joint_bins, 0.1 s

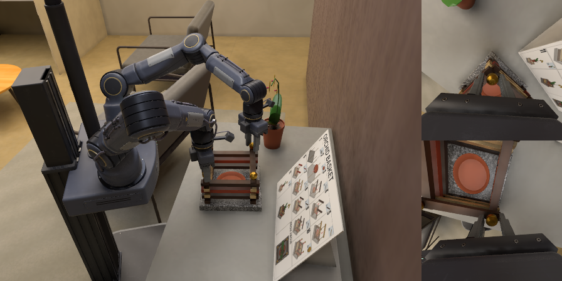R joints 44 34 57 129 -63 56 55, 339 -202 149, 0 0 -100, 4 -100 0, 34. L joints -11 73 44 64 -61 78 84, 531 -85 150, 0 0 -100, 41 -91 0, 34. Torso joints 573. Base. Camera 255 -1082 937, 10 80 -59, 98 -17 -6

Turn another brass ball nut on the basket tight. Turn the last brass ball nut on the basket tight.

131 131 133 128 125 132 94 78 127 127 125 128 131 126 167 79 128 128 128 128
